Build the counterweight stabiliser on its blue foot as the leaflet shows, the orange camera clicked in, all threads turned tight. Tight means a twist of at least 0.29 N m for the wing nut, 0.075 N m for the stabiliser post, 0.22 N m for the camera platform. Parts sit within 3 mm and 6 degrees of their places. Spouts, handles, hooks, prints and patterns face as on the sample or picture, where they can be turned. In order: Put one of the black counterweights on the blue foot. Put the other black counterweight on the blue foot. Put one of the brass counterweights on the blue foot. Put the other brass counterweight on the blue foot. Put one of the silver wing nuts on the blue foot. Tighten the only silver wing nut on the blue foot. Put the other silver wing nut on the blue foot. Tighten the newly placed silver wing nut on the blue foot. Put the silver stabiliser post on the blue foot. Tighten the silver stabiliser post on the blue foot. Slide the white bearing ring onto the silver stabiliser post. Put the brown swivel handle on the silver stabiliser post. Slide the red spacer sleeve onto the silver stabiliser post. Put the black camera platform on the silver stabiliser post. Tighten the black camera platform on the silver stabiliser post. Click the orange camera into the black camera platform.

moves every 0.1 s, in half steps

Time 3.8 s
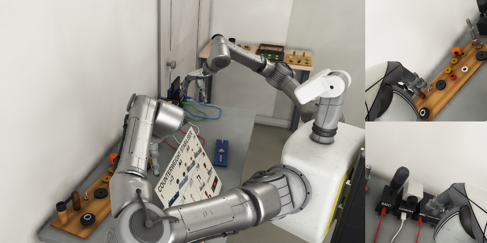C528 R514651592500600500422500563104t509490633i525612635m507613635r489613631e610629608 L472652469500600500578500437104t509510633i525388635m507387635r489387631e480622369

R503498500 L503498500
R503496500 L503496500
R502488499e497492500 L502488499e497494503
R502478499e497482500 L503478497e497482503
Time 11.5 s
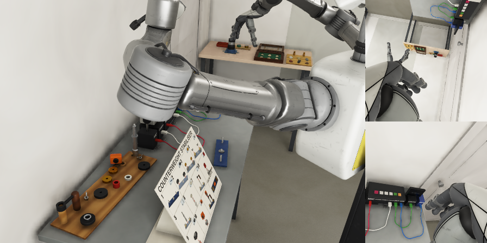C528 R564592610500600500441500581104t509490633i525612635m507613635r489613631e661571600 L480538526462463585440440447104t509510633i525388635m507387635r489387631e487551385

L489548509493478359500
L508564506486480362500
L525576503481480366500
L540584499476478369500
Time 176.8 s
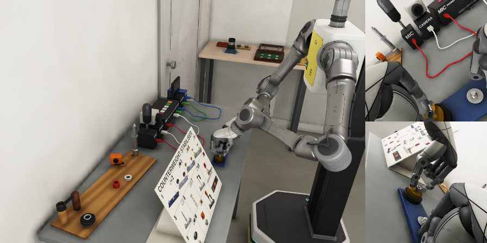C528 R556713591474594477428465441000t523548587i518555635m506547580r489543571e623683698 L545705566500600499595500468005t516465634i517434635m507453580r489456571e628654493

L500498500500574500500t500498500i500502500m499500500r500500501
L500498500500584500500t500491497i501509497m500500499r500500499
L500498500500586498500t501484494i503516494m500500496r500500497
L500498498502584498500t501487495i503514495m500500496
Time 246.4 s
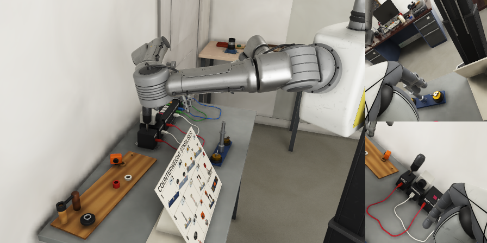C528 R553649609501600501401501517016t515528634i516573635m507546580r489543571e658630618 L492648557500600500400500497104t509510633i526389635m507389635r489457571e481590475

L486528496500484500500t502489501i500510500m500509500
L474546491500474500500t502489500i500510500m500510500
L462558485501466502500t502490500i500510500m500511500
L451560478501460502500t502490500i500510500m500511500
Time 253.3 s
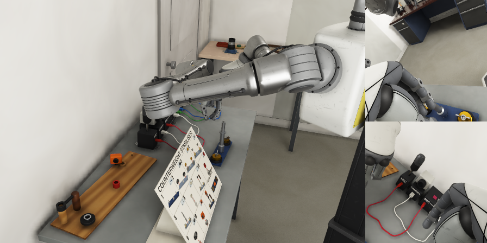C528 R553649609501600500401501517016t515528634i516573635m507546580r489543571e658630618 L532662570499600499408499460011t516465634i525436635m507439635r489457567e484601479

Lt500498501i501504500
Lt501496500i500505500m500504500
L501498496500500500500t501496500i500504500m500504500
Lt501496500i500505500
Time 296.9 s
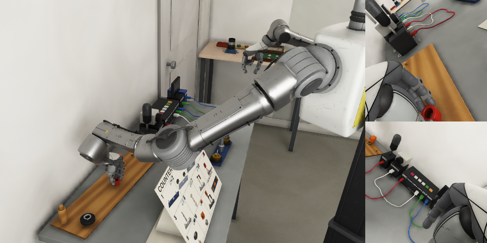C528 R584639647501600500401501517016t515528634i516573635m507546580r489543571e691612625 L439707520501600500469500405019t515469634i526433636m507433635r489455562e497627454

L545460522499520498500
L565452532499530498500t501490498r500499499
L578444542500536500500t501489498m500504499
L584440547502538499500t501487497i498508498m500505498
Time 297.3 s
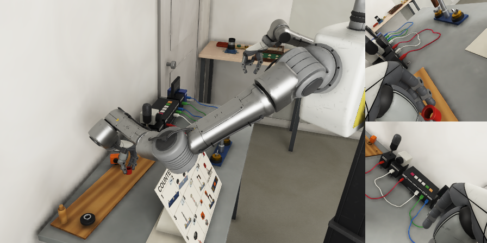C528 R584639647501600500401501517016t515528634i516573635m507546580r489543571e691612625 L453697527500600499448499414019t515468634i526433636m507433635r489454561e497626449

L586440548502538499500t501487496
L587442550499538498500t501487496e488488516
L588444552499538498500t501487496e488488527
L586446553501536497500t501487497i499509497e489490533
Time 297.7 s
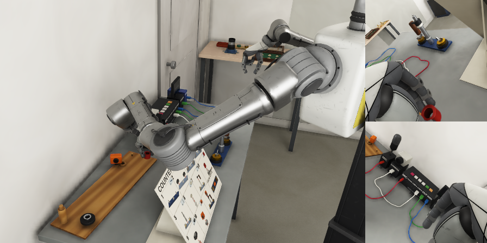C528 R584639647501600500401501517016t515528634i516573635m507546580r489543571e691612625 L470686538500600499427499431019t516468634i526433636m507433635r489454560e495624449

L586446555501536497500t501487497
L588448554499536498500t501487497
L591448555499536498500t501487496i498508497
L591452555501534497500t501487496
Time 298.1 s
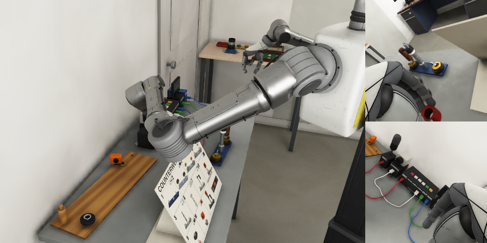C528 R584639647501600500401501517016t515528634i516573635m507546580r489543571e691612625 L486677548500600499414499449019t515468634i526433636m507433635r489454560e494623457

L591456555501534497500t501487496
L591460555500534500500t501487497
L591462555500536500500t501487497
L593466557499536498500t501487497
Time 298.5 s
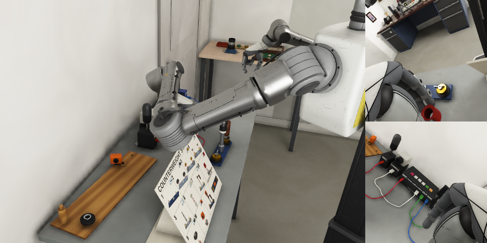C528 R584639647501600501401501517016t515528634i516573635m507546580r489543571e691612625 L505668560500600499404499473019t515468634i526433635m507433635r489454560e494623471

L593472557499534498500t501487497
L595478556500534500500t501487497
L597482555502536499500t501487497
L596490554501536497500t501487497
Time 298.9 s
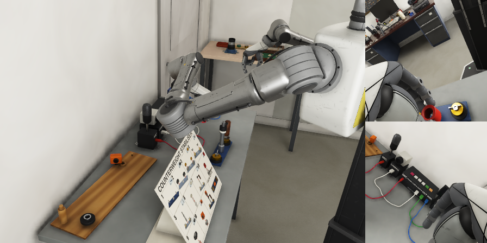C528 R584639648501600500401501517016t515528634i516573635m507546580r489543571e691612625 L527663573500600499400500501019t515468634i526433635m507433635r489454560e497622489

L596500552501536497500t501487497
L590508547500534500500t501486497
L580512540500530500500t501486497
L559512528502522499500t501486496
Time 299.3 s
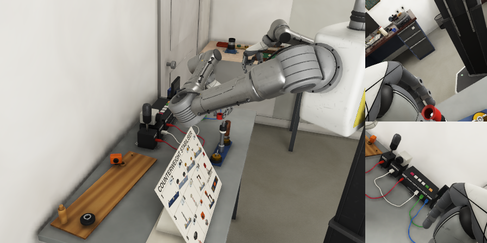C528 R585639648501600500401501517016t515528634i516573635m507546580r489543571e691612625 L543665583500600499403500523019t515468635i526433635m507433635r489454560e506622507

L539510517502514499500t501487496
L519504507t501487496
L504500499502502499500t501487496
Lt501487497
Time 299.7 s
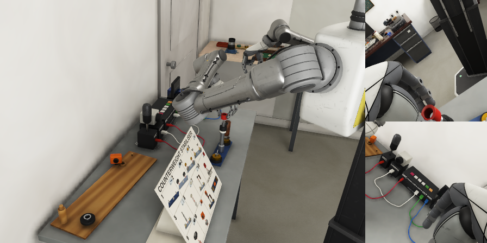C528 R585639648501600500401501517016t515528634i516573635m507546580r489543571e691612625 L548667585500600500404500529019t515468634i526433635m507433635r489454560e509623512

Lt501487497
Lt501487497
L501498497t501486496
Lt501486496
L501498496t501486496
Lt501487497
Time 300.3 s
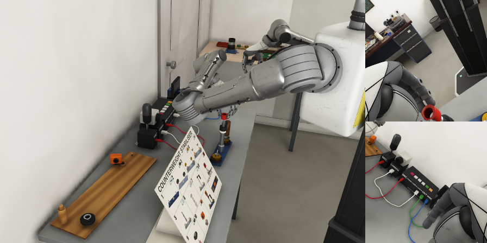C528 R585639648501600500401501517016t515528634i516573635m507546580r489543571e691612625 L548667585500600500404500529019t515468634i526433635m507433635r489454560e509623512

Lt501487497
Lt501487497
L499500496t501486496m499504499
Lt501486496
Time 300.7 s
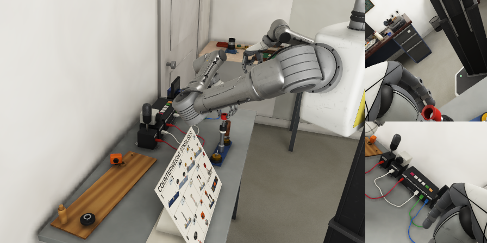C528 R585639648501600500401501517016t515528634i516573635m507546580r489543571e691612625 L548667585500600500404500529019t515468635i526433635m507433635r489454560e509623511

L501504496t501486496
L503508497501500502500t501487496m500504498
L501512497t501487496
L501510497t501487496
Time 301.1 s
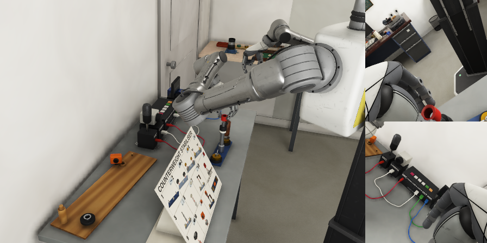C528 R585639648501600500401501517016t515528634i516573635m507546580r489543571e691612625 L549669585500600500404500529019t515468634i526433635m506433635r489454560e509624511

L501510497500500500500t501487497
L499510496t501487497
L499510496t501487497
L499510496t501487497
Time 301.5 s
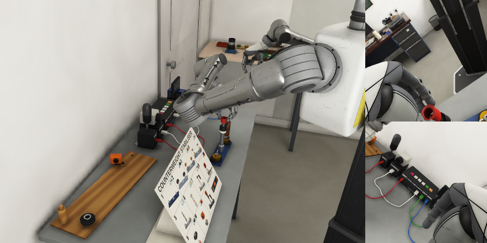C528 R585639648501600500401501517016t515528634i516573635m507546580r489543571e691612625 L549671585500600500404500529019t515468634i526433635m506433635r489454560e510625511

L501510497t501487497
L501510496t501487496
L499510496t501487496
L499510496t501487496
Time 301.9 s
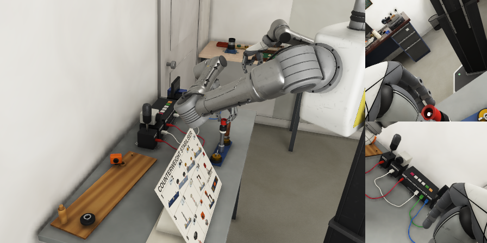C528 R585639648501600500401501517016t515528634i516573635m507546580r489543571e691612625 L549674585500600500404500529019t515468634i526433635m506433635r489454560e511625511

L501510496t501487497
L501510496t501487497
L499510496t500487497
L499510496t501487496
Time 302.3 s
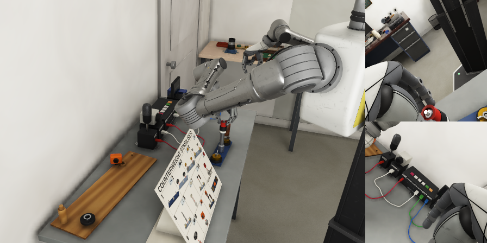C528 R585639648501600500401501517016t515528634i516573635m507546580r489543571e691612625 L549676585500600500404500529019t515468634i526433635m506433635r489454560e511626511

Lt500487496
Lt500487496
L499498496t500487497
Lt500487497
Lt500487497
Lt500487496
Lt500487496m500503499
Lt500487496
Lt500492498i499505498m500502499
L497498499t500499500i500501500m500501500
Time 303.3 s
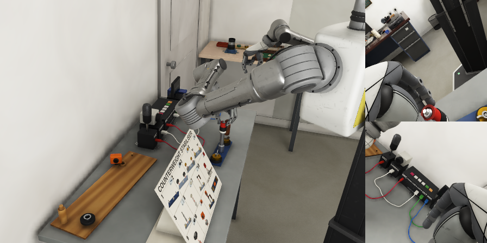C528 R585639648501600500401501517016t515528634i516573635m507546580r489543571e691612625 L549677585500600500404500529019t515468634i526433635m506433635r489454560e511626511

L497496499t500501500i500499500m500499500
hold
L499496496t500501500
L499496496t500501500i500499500m500499500
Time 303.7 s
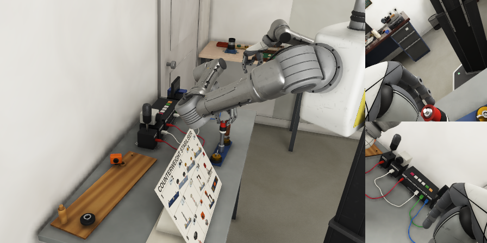C528 R585639648501600500401501517016t515528634i516573635m507546580r489543571e691612625 L548676585500600500404500529022t515470634i526431636m506431635r489454560e511626511

L499486496t499504500i500496500m500496500
L499466498t499507500i499490500m500491500r500502504
L490454495500498500500t499509500i499489500m500489500r500503507
L466462485498490501500t498510500i500489500m500489500r500503507
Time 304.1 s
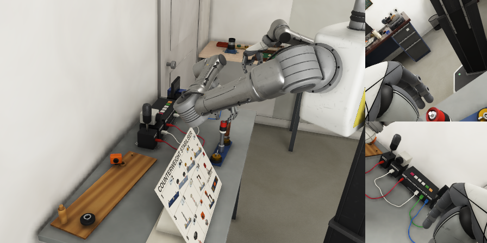C528 R585639648501600500401501517016t515528634i516573635m507546580r489543571e691612625 L547671585499600500404500528038t514476634i525422636m506422635r489456564e510624511

L438474475500482500500t498510500i500490500m500490500r500500506
L414478466500476500500t498511500i500490500m500490500
L401476460500472500500t498510500i500491500m500490500r500500503
L396478457500470500500
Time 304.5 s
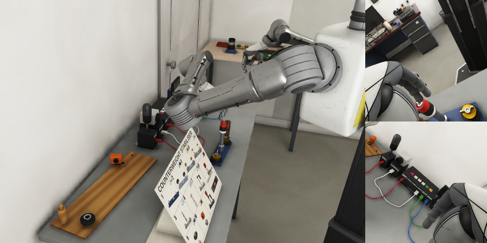C528 R584639648501600500401501517016t515528634i516573635m507546580r489543571e691612625 L531666579499600499401499513064t512489634i526409636m506409635r489456571e501622500

L398482455500470500500r500500501
L401486451500468500500
L402488449500468500500
L404492446500468500500
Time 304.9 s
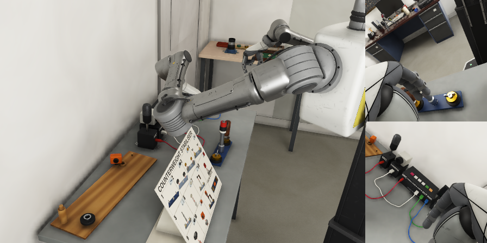C528 R585639648501600500401501517016t515528634i516573635m507546580r489543571e692612625 L510663570500600499401500490070t511493634i526407636m506406635r489456571e494619485

L404496442500466500500
L406500440500466500500
L409504436501466502500
L410508434501466502500
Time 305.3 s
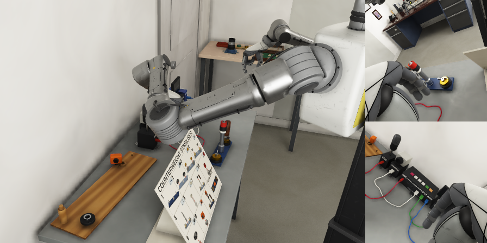C528 R584639648501600500401501517016t515528634i516573635m507546580r489543571e692612625 L490663558500600500406500466070t511493634i526407636m506406635r489456571e490617470

L413512431500464500500
L417516428498464501500
L418520427499464503500
L422524426501464502500
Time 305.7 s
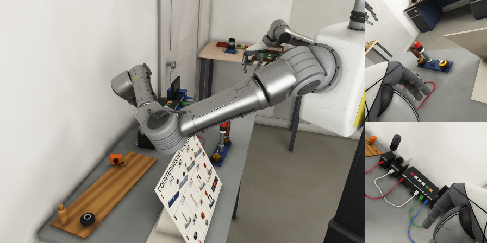C528 R584639647501600500401501517016t515528634i516573635m507546580r489543571e692612625 L472666543500600499418499442070t511493634i526407636m506406635r489456571e490616456

L427526422501464502500
L429530420501462502500
L433532418501462502500
L437536419500462500500
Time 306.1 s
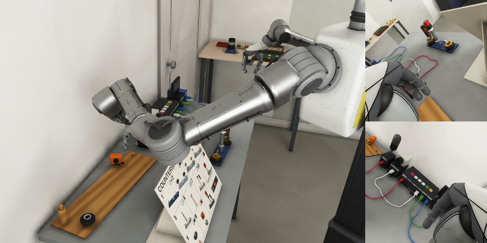C528 R584639647501600500401501517016t515528634i516573635m507546580r489543571e692612625 L456673527500600500437500422070t511493634i526407636m506406635r489456571e492616442

L438538417500462500500
L443540417501464502500e512500458
L446540416499462503500
L448542416499462503500
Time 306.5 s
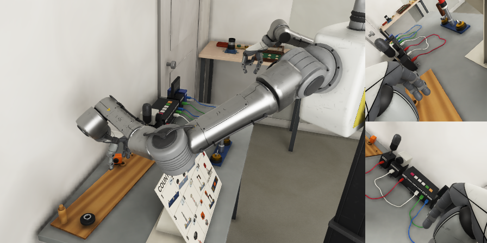C528 R584639647501600500401501517016t515528634i516573635m507546580r489543571e691612625 L443681510500600500460500408070t511493634i526407636m506406635r489456571e495616432

L451542417501462502500
L455544418501462502500
L458542419501462502500
L461540422499462503500
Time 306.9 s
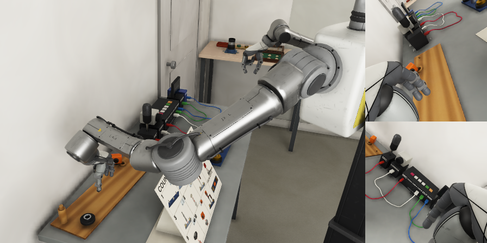C528 R584639647501600500401501517016t515528634i516573635m507546580r489543571e691612625 L434690495500600500484500401070t511493634i526407636m506406635r489456571e499618425

L464538425498462501500
L465536427500462500500
L468532432501462502500
L472524444499466503500
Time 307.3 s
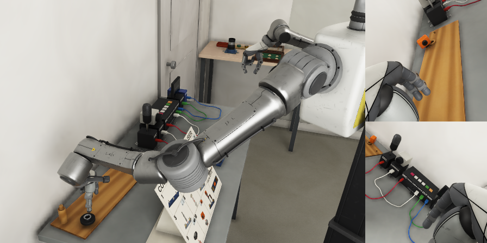C528 R584639647501600501401501517016t515528634i516573635m507546580r489543571e691612625 L425699477501600500515500401070t511493634i526407636m506406635r489456571e502620422

L480518456499472503500
L487510471499480503500
L492506482501488502500
hold
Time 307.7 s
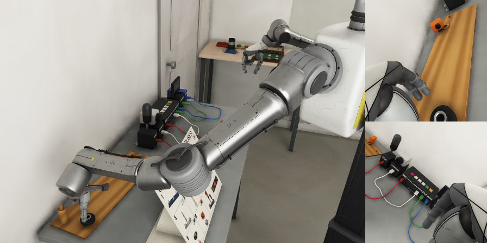C528 R584639647501600501401501517016t515528634i516573635m507546580r489543571e691612625 L421702470500600500530500405070t511493634i526407636m506406635r489456571e504621420

hold
L504496501498500501500
hold
hold
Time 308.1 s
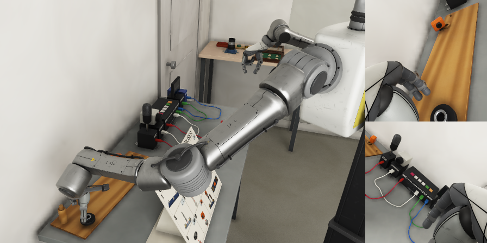C528 R584639647501600501401501517016t515528634i516573635m507546580r489543571e691612625 L421702470500600500531500405070t511493634i526407636m506406635r489456571e504621420

L509510501t500499500i500502500m500503500
L513524502t501496500i500504500m500505500e499508509
L513534502
L506532500i500504500m500505500
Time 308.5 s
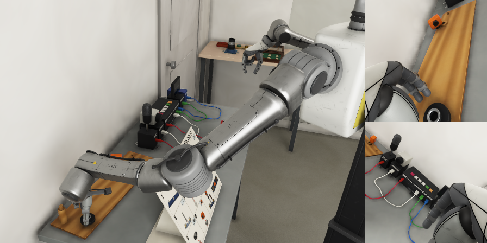C528 R584639647501600501401501517016t515528634i516573635m507546580r489543571e691612625 L423706470500600500531500405063t512490634i526410636m506410635r489456571e504623421

L504526499t501497500i500505500m500505500
L503516501t501497500i500505500m500505500
L503506501500500500500t501496500i500505500m500505500
Lt501496500i500505500m500505500
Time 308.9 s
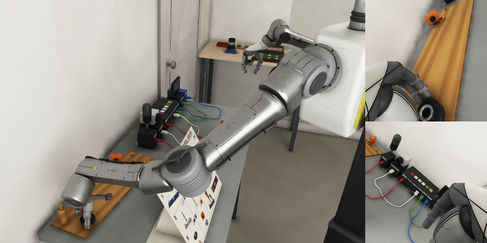C528 R584639647501600501401501517016t515528634i516573635m507546580r489543571e691612625 L423711471500600500531500405054t513486634i526416636m506416635r489456571e504625424

Lt501496500i500506500m500505500
Lt501496500i500506500m500505500
Lt501496500i500506500m501505500
Lt500499500i500502500m501500500
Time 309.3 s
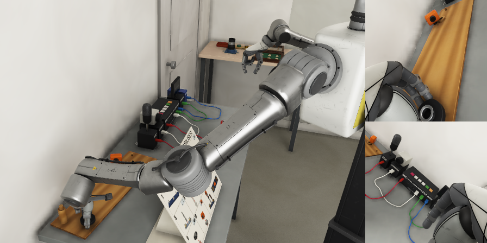C528 R584639647501600501401501517016t515528634i516573635m507546580r489543571e691612625 L423711470500600500531500405046t513484634i526422636m507421636r489456571e504625424

Lt501492499i499503499m500502499r500500499
Lt501486498i499505498m499505498r500500497
Lt501482497i499508498m499507498
Lt501484497m500507498r500500497
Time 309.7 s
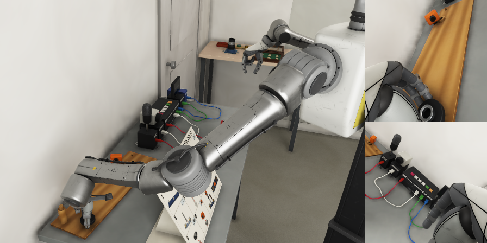C528 R584639647501600501401501517016t515528634i516573635m507546580r489543571e691612625 L423711470500600500531500405044t513482634i526422635m506422635r489456569e504625424

Lt501483497i499510498m500508498r500500497
Lt501484497r500500497
Lt501484497r500500497
Lt501484497r500499497
